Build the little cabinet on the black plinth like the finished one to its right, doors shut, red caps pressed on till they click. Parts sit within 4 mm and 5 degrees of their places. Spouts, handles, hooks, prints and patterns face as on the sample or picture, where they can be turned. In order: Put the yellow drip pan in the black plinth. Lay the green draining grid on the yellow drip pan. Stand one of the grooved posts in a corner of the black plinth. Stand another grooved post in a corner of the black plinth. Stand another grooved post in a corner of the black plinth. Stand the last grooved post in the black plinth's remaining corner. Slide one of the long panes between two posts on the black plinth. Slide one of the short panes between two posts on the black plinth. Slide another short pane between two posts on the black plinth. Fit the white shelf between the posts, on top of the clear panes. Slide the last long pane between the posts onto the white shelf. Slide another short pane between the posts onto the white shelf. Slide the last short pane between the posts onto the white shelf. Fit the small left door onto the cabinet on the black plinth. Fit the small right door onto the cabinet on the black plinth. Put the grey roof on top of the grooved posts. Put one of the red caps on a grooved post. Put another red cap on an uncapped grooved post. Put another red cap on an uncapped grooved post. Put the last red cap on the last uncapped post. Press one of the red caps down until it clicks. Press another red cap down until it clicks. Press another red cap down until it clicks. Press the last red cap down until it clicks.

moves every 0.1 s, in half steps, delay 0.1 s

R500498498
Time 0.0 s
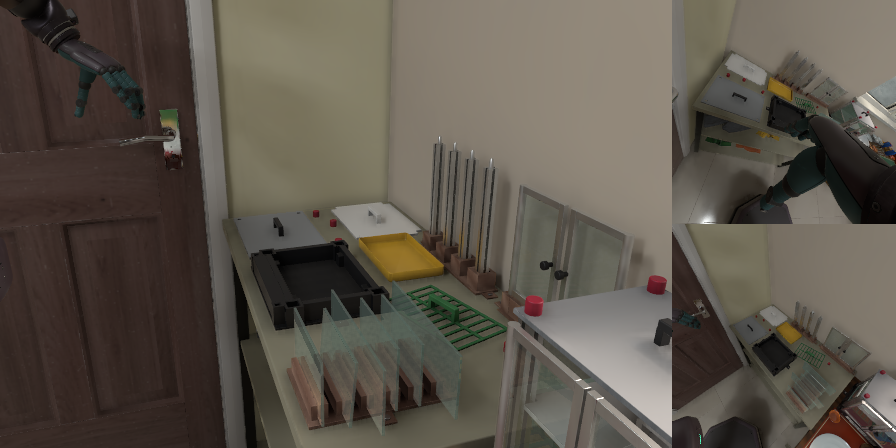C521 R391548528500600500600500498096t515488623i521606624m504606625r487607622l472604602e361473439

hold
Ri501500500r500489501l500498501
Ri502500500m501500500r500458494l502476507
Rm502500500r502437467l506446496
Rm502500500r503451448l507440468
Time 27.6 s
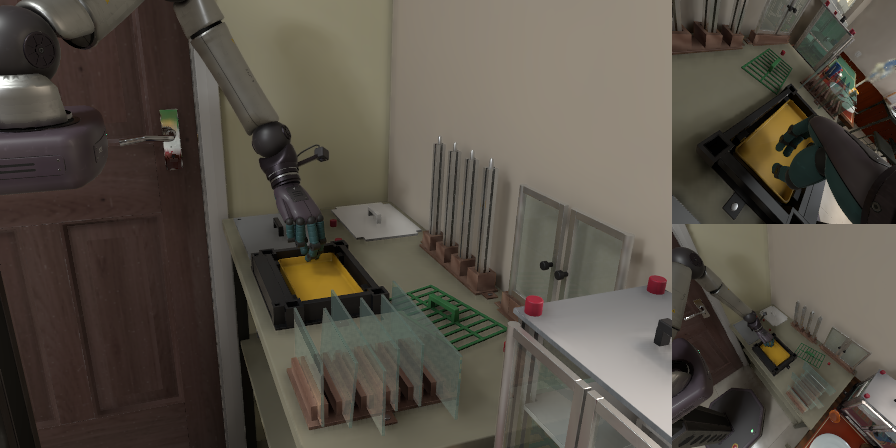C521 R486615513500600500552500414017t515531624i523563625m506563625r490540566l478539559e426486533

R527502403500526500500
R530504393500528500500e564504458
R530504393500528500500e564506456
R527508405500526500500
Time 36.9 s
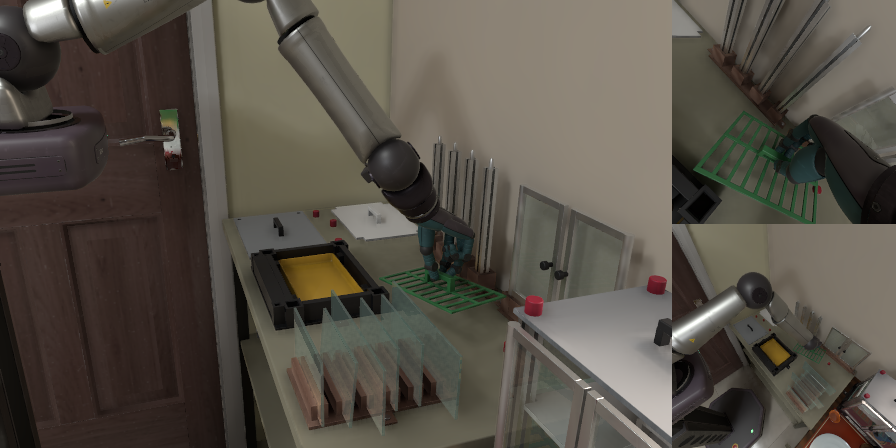C521 R543607475500600500587500550007t514537625i521559627m504559625r490540566l478539559e468485474

R382484590500516500500e450442589
R371490581500516500500e442454610
R364490565500516500500e433462617
R358490552500518500500
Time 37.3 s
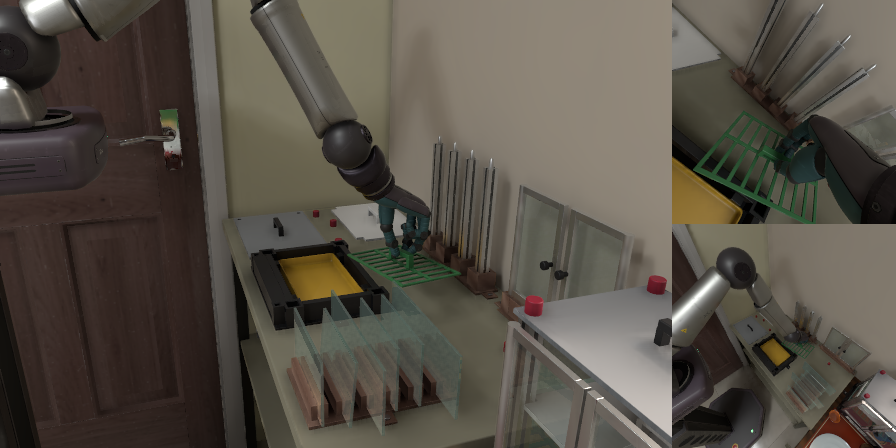C521 R526603489501600500591499542007t514537625i521559627m504559625r490540566l478539559e461475486

R357490536500518500500
R362492525500518498500
R379508514500514498500
R404524507500512498500
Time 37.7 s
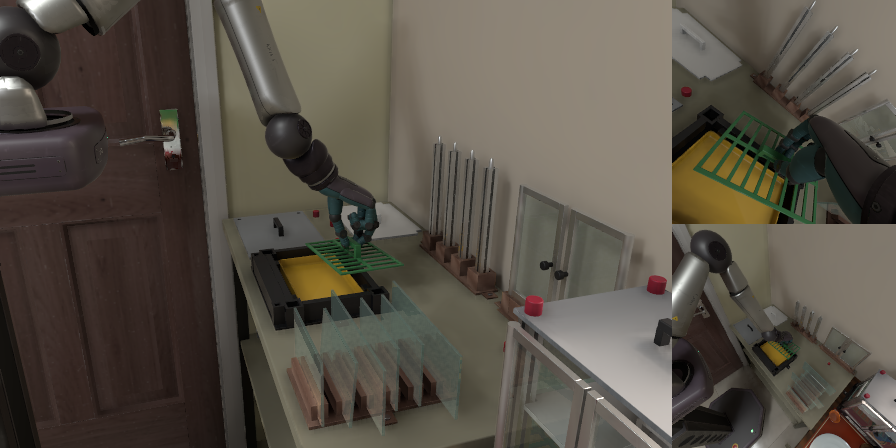C521 R504602497501600500594499534007t514537625i521559627m504559625r490540566l478539559e449470504

R438536502
R466540499
R486528499
R494516499
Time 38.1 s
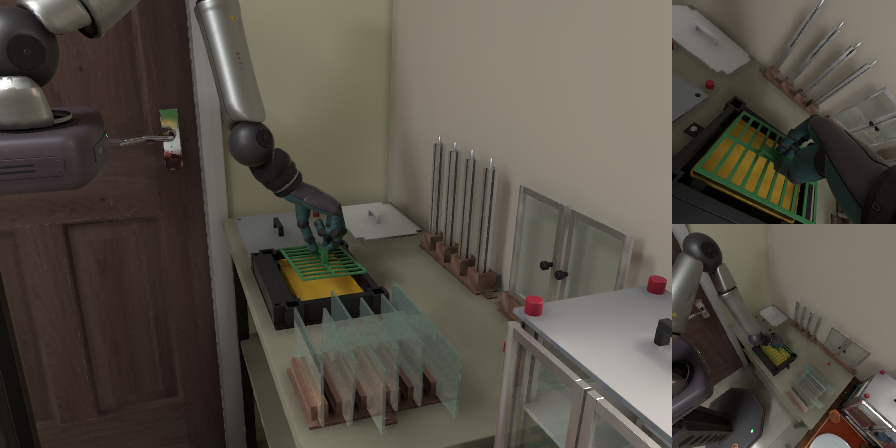C521 R492606498502600500596498529007t514537625i521559627m504559625r490540566l478539559e444474513

hold
hold
hold
R500504496504500502500
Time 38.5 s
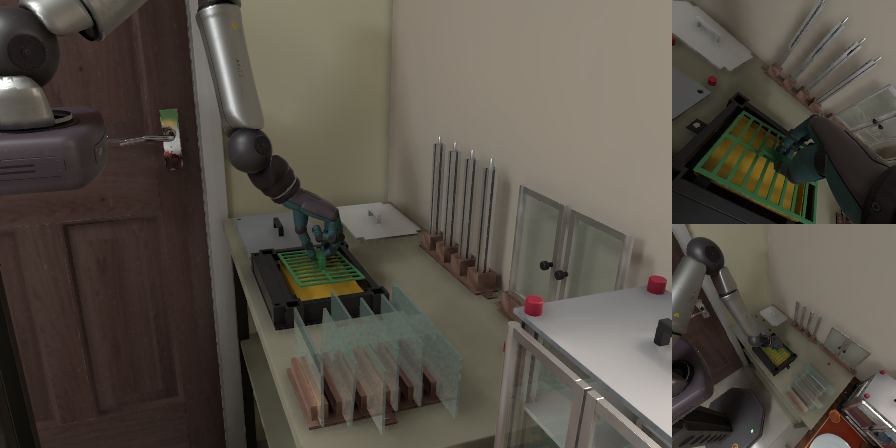C521 R491608498502600500596498529007t514537625i521559627m504559625r490540566l478539559e445476514

R500508496508500501500
R499518494514500501500e529520483
R500524496516500500500
R498528496514500501500
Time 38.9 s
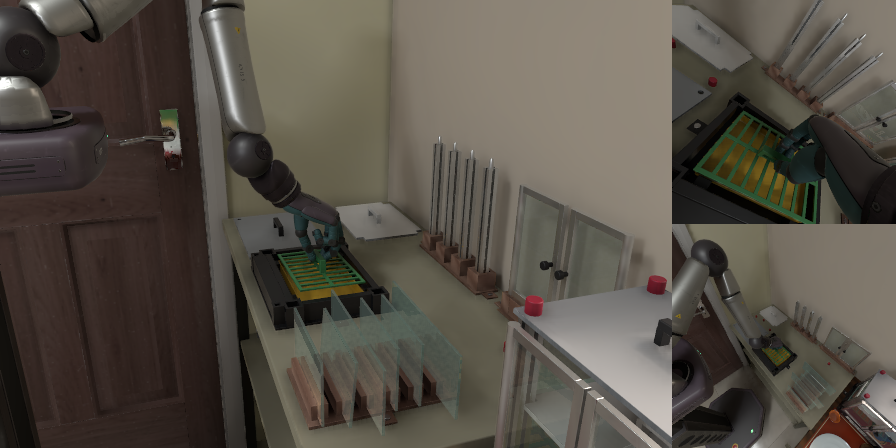C521 R491610498501600505596497529007t514537625i521559627m504559625r490540566l478539559e447478512

R498526498
hold
R498508498
hold
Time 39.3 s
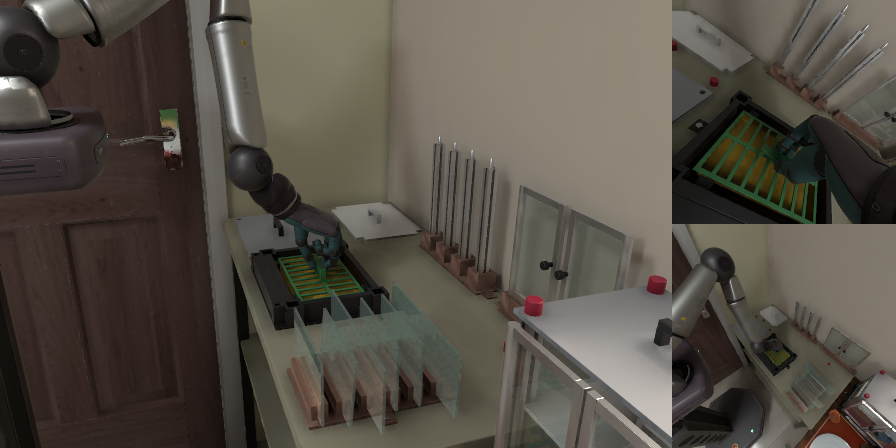C521 R491614498501600509596496528007t514537625i521559627m504559625r490540566l478539559e451482511

hold
Rt499502499i500497499m500500501
Rt500501500i500499500m500500501
Rt500499500i500501500m500501500
Rt500497500i499503500m500503499
Rt500495500i499505500m499505500
Rt500485499i500515499m500515500
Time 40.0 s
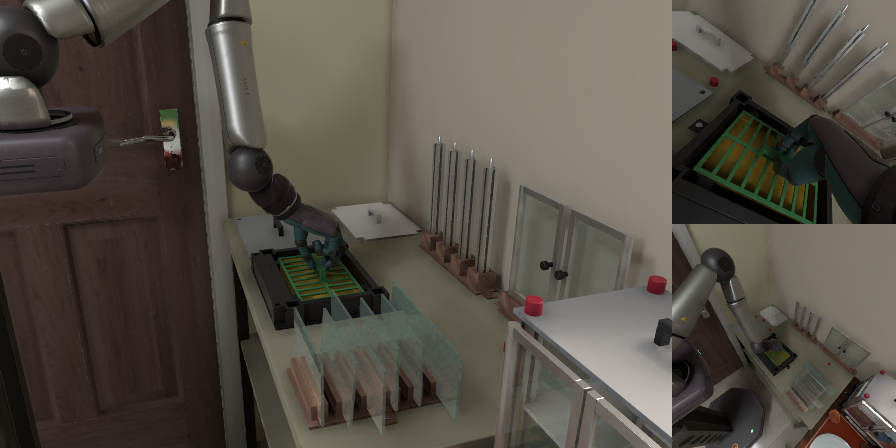C521 R491614498501600510596496528012t514534625i521561627m504562625r490540566l478539559e451482511

Rt500488499i502512499m502510500
Rt501493500i502506499m503504500
Ri502500499
hold
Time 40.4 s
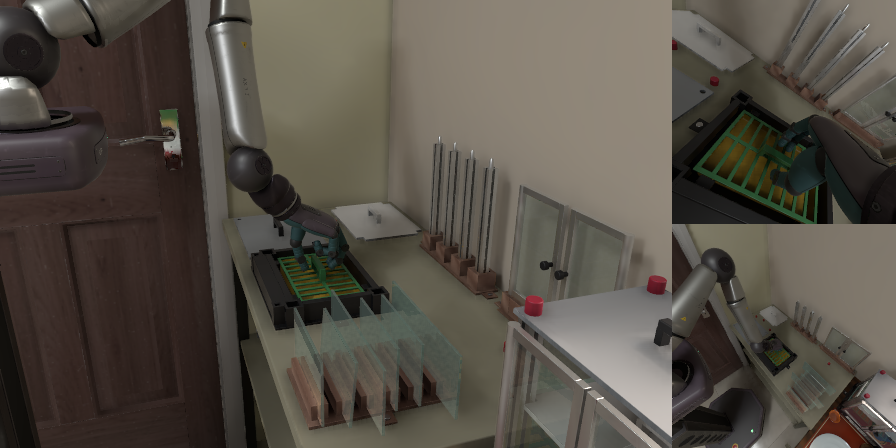C521 R491614498501600509596496528035t515522625i522573626m506572625r490540566l478539559e451483511

Ri501499500
hold
R500496498
R500486498
R500468498
R510438497498500500500
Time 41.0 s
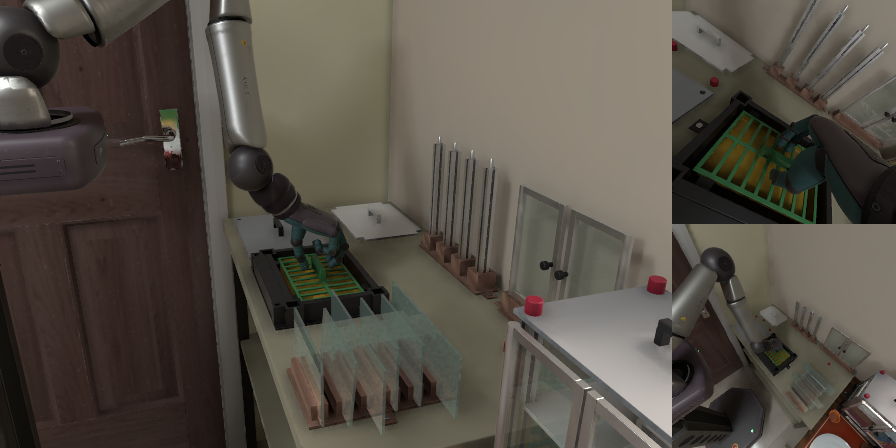C521 R491613498501600509596496528034t515522625i524571626m506571625r490540566l478539559e451482511

R524414496492500499500
R556402497484500496500
R584404498473502493500
R608410500465502489500
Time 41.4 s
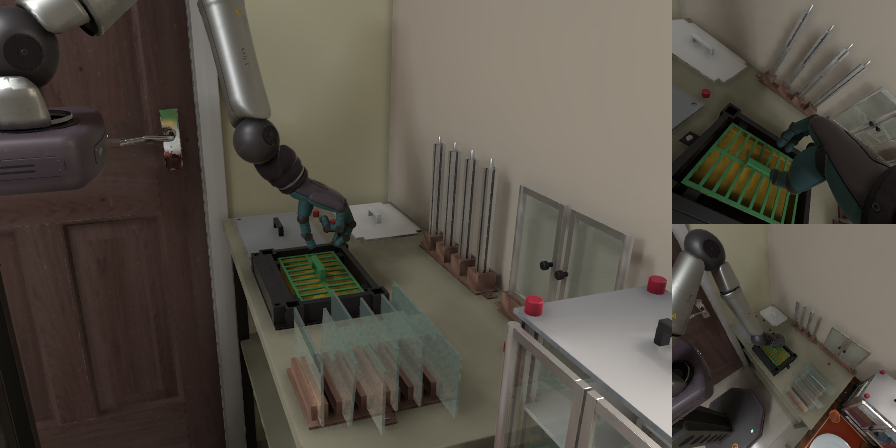C521 R496601498502600504596497529034t515522625i524571626m506571625r490540566l478539559e446471508

R619416501461502488500
R610424500463500489500
R598434499469498491500
R580446498473490495500
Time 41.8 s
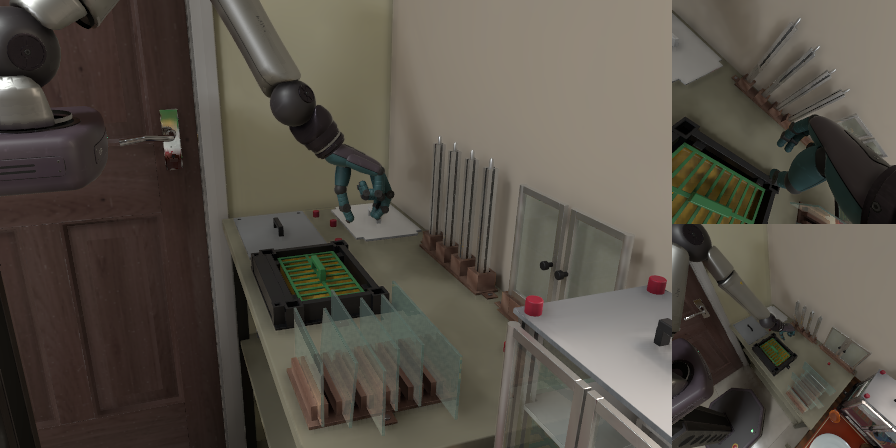C521 R514588497508598484596497529034t515522625i524571626m506571625r490540566l478539559e439464509

R566456498476480498500
R556464499474470500500
R548468497474462502500
R544470498476456504500
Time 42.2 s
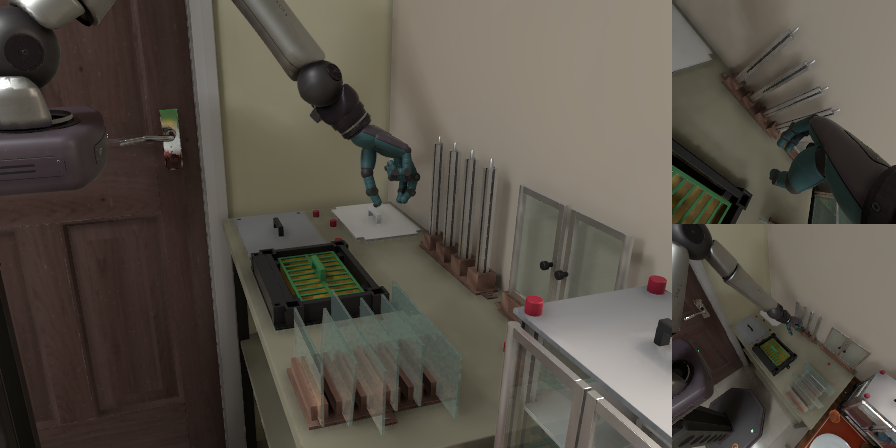C521 R525581497511595472592501539034t515522625i524571626m506571625r490540566l478539559e441461505

R544470498478452504500
R546470496480450504500
R546470498482450502500
R546468496486450501500
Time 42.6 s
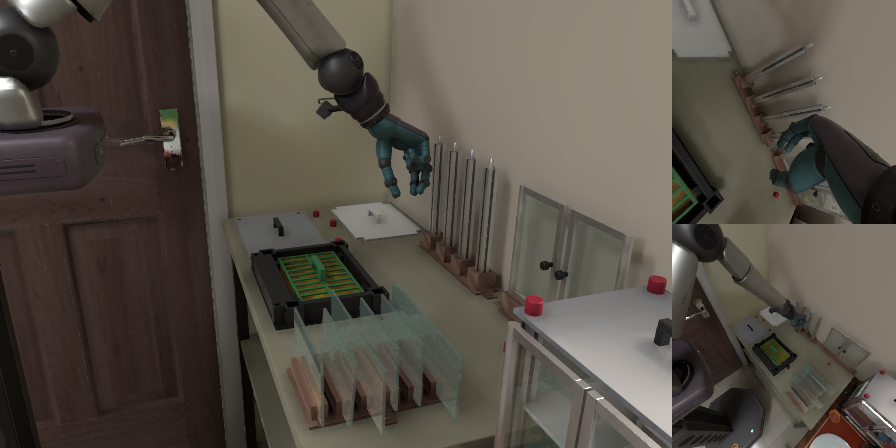C521 R532577497517591463579510561034t515522625i524571626m506571625r490540566l478539559e447458489

R546466496490448501500
R548464493492448499500
R548464493496446496500
R548462493499446494500
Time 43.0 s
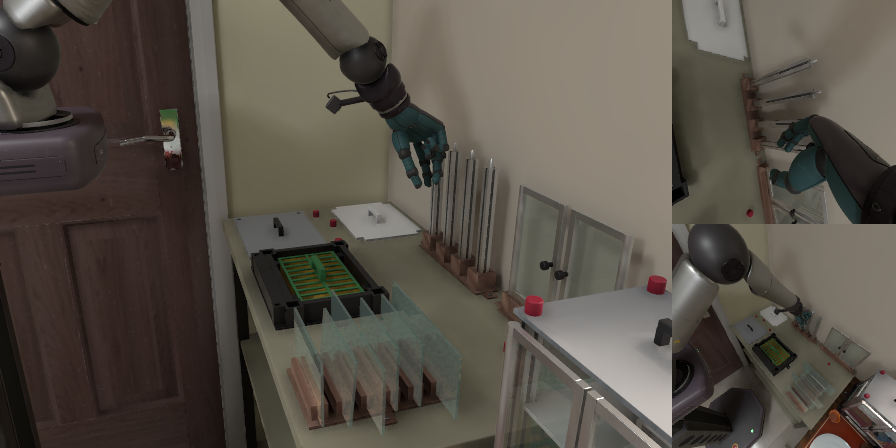C521 R540573496527589463559515579034t515522625i524571626m506571625r490540566l478539559e455460463

R548464493503446494500
R548464493505448491500
R546464494507448489500
R546466494509448487500
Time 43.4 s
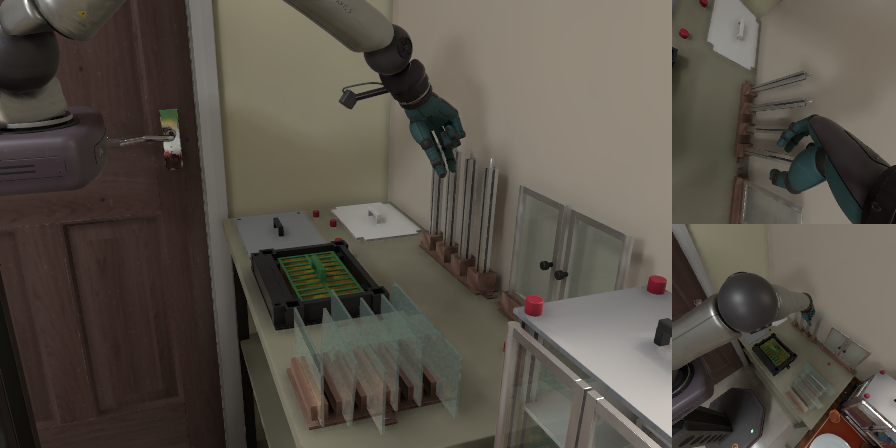C521 R548567496539588473534513593034t515522625i524571626m506571625r490540566l478539559e460471439

R543466492509448485500
R543468492511448485500
R543470492510450483500
R543472490512450483500
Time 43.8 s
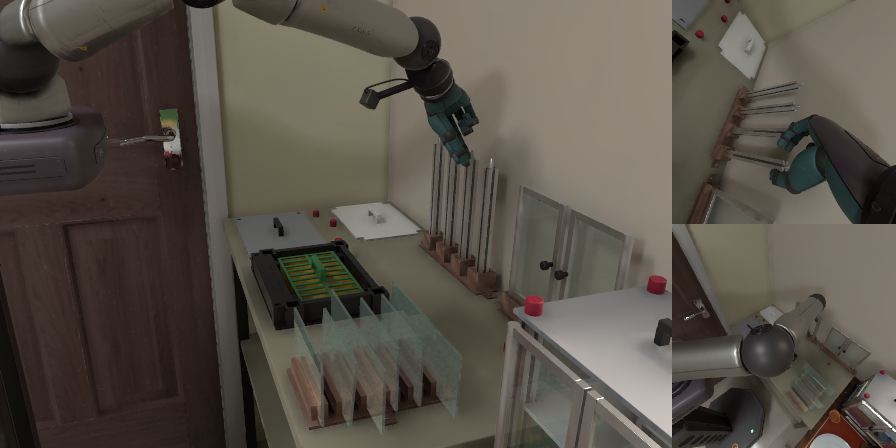C521 R556562496551586490508507599034t515522625i524571626m506571625r490540566l478539559e462488424

R543476492512450481500
R545488492510454481500
R542504494510458481500
R530520495507470485500
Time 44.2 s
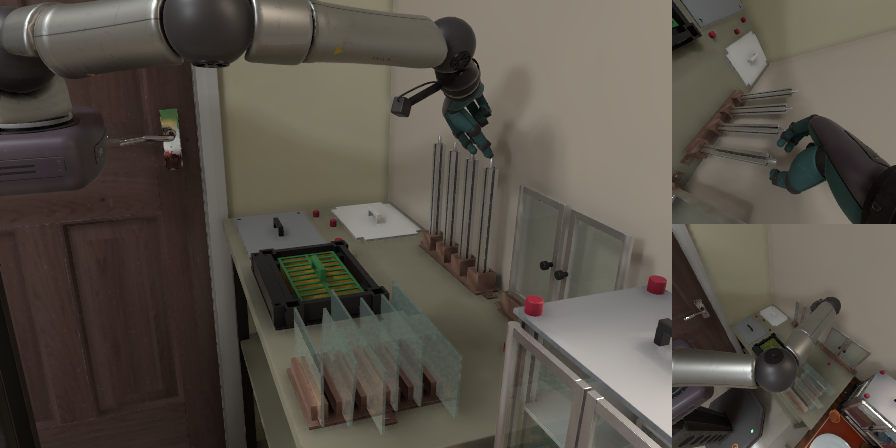C521 R564559495559580510482501598034t515522625i524571626m506571625r490540566l478539559e464505420

R518528496505480489500
R506524499
hold
hold
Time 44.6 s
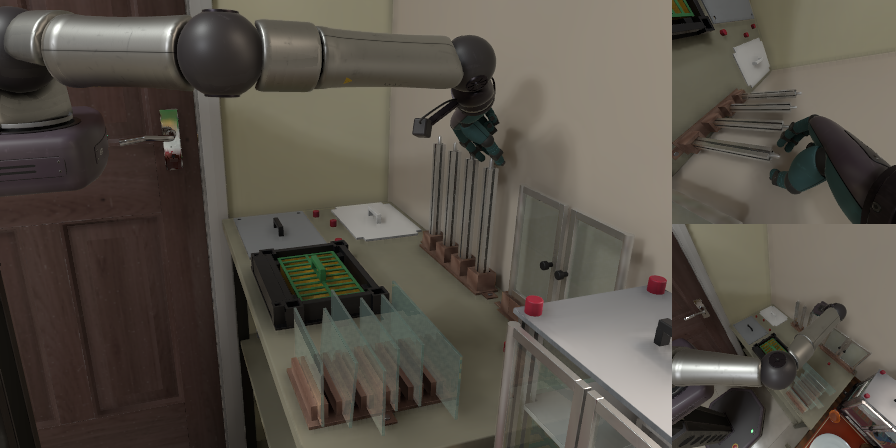C521 R567563495561577519471499596034t515522625i524571626m506571625r490540566l478539559e466514423

hold
hold
R496512502
R496526504
R496540504e505532508
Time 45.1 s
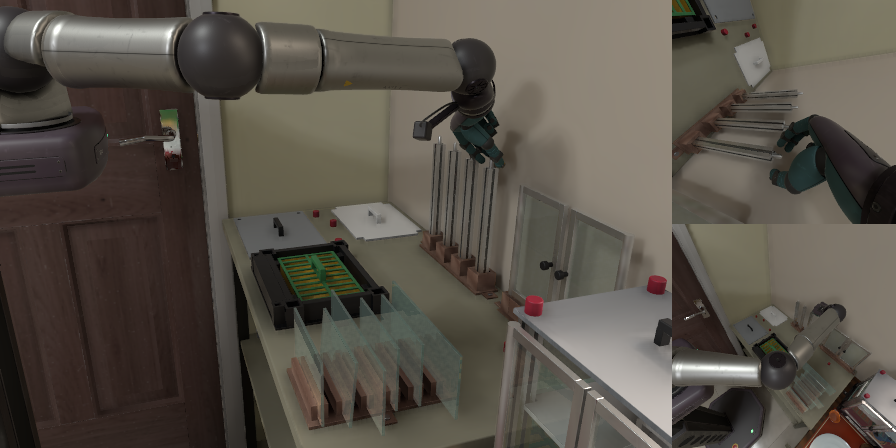C521 R567563495561577519471499596034t515522625i524571626m506571625r490540566l478539559e466515423

R496544504
R496534502
hold
hold
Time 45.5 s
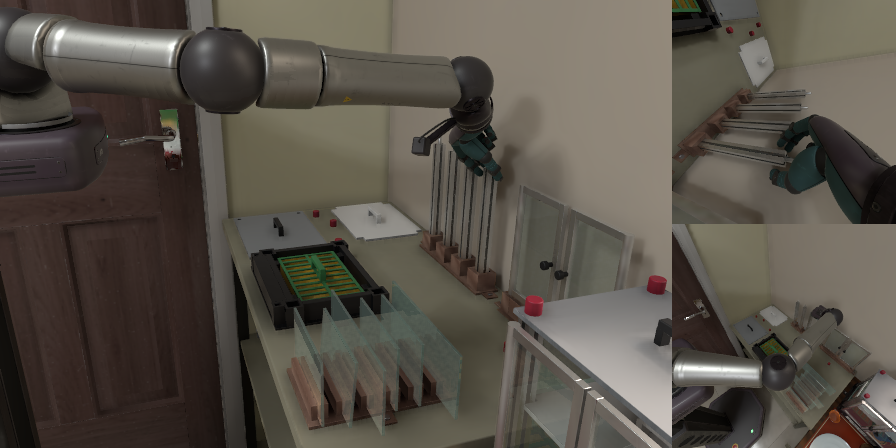C521 R567570496561577519471499596034t515522625i524571626m506571625r490540566l478539559e466519424

hold
hold
Rt500507500i500494500m500495500
hold
Rt500507500i500494500m500495500
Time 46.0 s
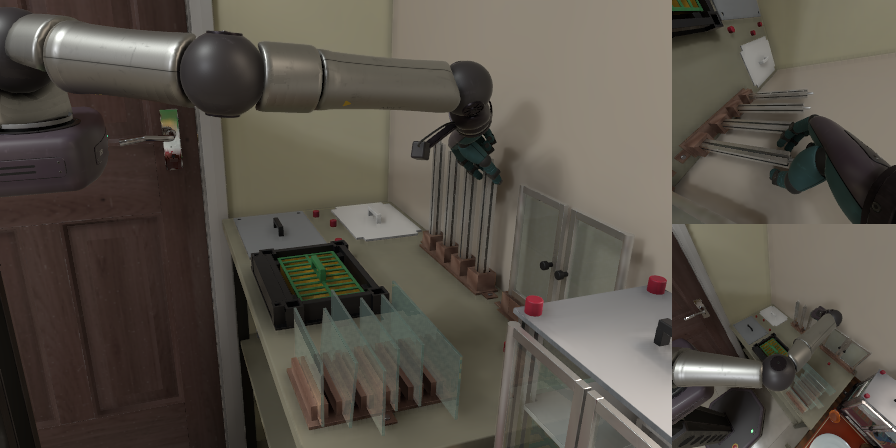C521 R567571496561577519471499596031t515524625i524570626m506570625r490540566l478539559e466520424

Rt500506500i500494500m500495500
Rt500506500i500494500m500495500
Rt500506500i500493500m500495500
Rt500503499i500497499m500499500
